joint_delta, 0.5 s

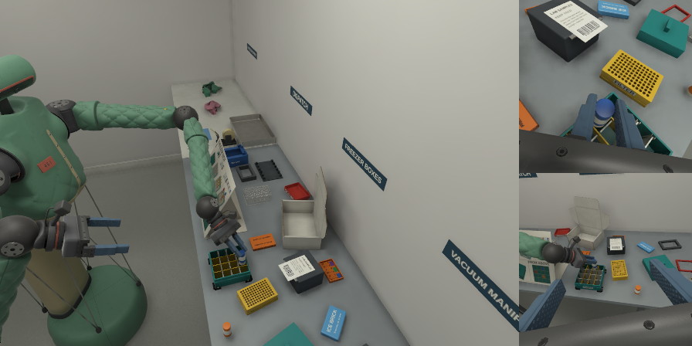R joints 24 52 19 125 -100 81 -9, 667 -470 456, 77 47 -43, 57 -81 13, 110. L joints 89 12 -107 84 -138 41 69, 933 -213 111, 64 -41 -65, -53 -85 1, 23. Torso joints 723. Base. Camera 1062 -986 1042, -6 81 -59, 100 7 0

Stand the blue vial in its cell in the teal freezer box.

R503502499499501501502500 L478494490485469487518489 T498 B500500500
